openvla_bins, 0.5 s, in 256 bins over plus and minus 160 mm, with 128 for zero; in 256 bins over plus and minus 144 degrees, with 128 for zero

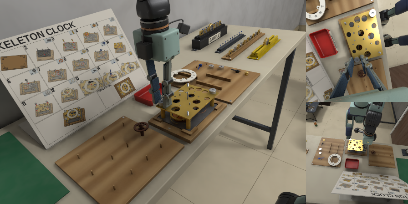R 23 -12 619, 10 84 54, 73 31 -62, 26. Base. Camera 396, -11 -84 -53

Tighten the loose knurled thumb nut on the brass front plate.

128 128 128 122 81 98 48 128 128 128
